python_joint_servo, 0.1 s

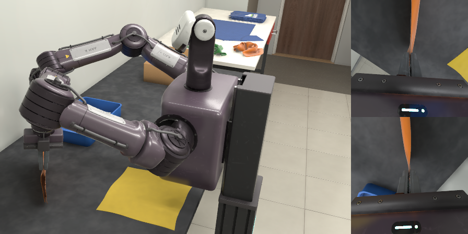R joints 118 0 -129 62 -63 40 29, 615 -26 139, 7 5 -100, 82 57 9, 2. L joints 126 31 -119 105 -74 21 104, 489 155 140, 8 5 -100, -81 -57 -9, 2. Torso joints 635. Base. Camera -170 1008 845, 24 -86 -45, -95 -30 6
right.servo_j([2.064, -0.005, -2.252, 1.075, -1.093, 0.704, 0.509])
right.gripper.move(0.002)
left.servo_j([2.193, 0.546, -2.084, 1.832, -1.300, 0.367, 1.821])
left.gripper.move(0.002)
torso.move(0.635)
base.move(0.000, 0.000, 0.000)

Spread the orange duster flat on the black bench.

right.servo_j([2.060, 0.094, -2.204, 1.215, -1.060, 0.593, 0.555])
right.gripper.move(0.000)
left.servo_j([2.175, 0.539, -2.074, 1.896, -1.290, 0.309, 1.895])
left.gripper.move(0.000)
